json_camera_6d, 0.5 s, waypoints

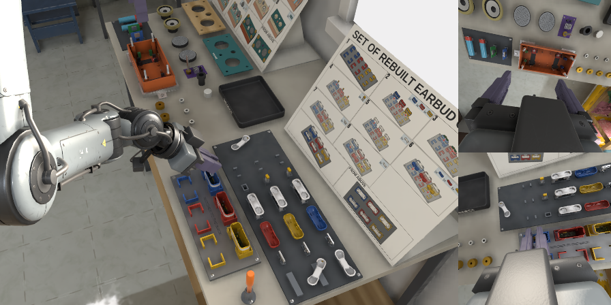R -37 24 928, 60 33 73, 36 70 -62, 10. L -241 -383 1141, 0 66 75, 36 70 -61, 94. Base. Camera 1552, 0 -66 -75
{"right": {"position": [-0.037, 0.024, 0.928], "rotation": [0.711, -0.635, -0.301, 0.364, 0.699, -0.615], "gripper": 0.010}, "left": {"position": [-0.241, -0.383, 1.141], "rotation": [0.931, -0.275, 0.238, 0.364, 0.700, -0.614], "gripper": 0.094}, "base": [0.000, 0.000, 0.000]}

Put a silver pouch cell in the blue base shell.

{"right": {"position": [-0.038, 0.032, 0.937], "rotation": [0.711, -0.636, -0.300, 0.365, 0.698, -0.616], "gripper": 0.007}, "left": {"position": [-0.241, -0.382, 1.141], "rotation": [0.931, -0.275, 0.238, 0.364, 0.700, -0.614], "gripper": 0.094}, "base": [0.000, 0.000, 0.000]}
